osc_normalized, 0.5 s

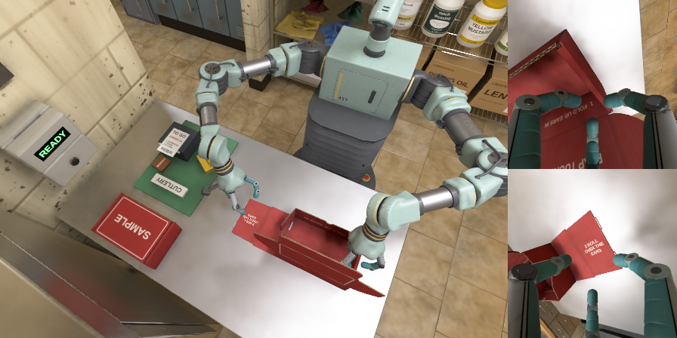R 607 -198 82, 18 44 -88, -86 -37 -36, 70, tips 0 -43 146, 38 22 146, -37 22 146. L 638 185 101, 35 0 -94, -1 100 0, 36, tips 0 26 132, 23 -13 133, -23 -13 133. Base. Camera 892 56 985, -40 -27 -88, -46 88 -7

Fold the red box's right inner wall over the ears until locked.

[0.000, 0.000, 0.000, 0.000, 0.000, 0.000, 0.00, 0.000, 0.000, 0.000, 0.000, 0.000, 0.000, 0.000, 0.000, 0.000, 0.006, 0.001, -0.252, 0.000, 0.000, 0.000, 0.49, 0.000, 0.000, 0.000, 0.000, 0.000, 0.000, 0.000, 0.000, 0.000, 0.000, 0.000, 0.000]
